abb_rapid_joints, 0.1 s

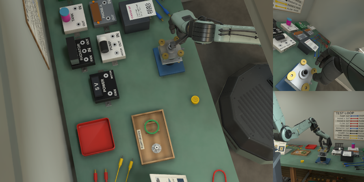R joints 32 15 87 -35 -91 70, 477 -376 161, 0 1 -100, -27 -96 0, 30, tips 19 31 149, 31 81 150, 8 81 150, -13 48 80. Torso joints 825. Base. Camera 1051 163 1591, -20 -29 -94, -83 56 1
MoveAbsJ [31.6,15.2,86.8,-35.2,-90.6,70.0], vmax, fine, tool0;
g_MoveTo 30.3;
Set_thumb [19.1,31.4,148.7];
Set_index [30.6,81.0,149.9];
Set_middle [7.9,80.7,150.1];
Set_ring [-13.4,48.4,80.0];
Set_torso [825.4];
Set_base [0.0,0.0,0.0];

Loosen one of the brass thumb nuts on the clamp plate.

MoveAbsJ [31.5,15.1,85.6,-35.2,-89.5,70.9], vmax, fine, tool0;
g_MoveTo 30.6;
Set_thumb [19.2,31.1,148.8];
Set_index [30.1,81.6,149.5];
Set_middle [8.4,80.9,150.0];
Set_ring [-13.4,48.4,80.3];
Set_base [0.2,0.0,0.0];
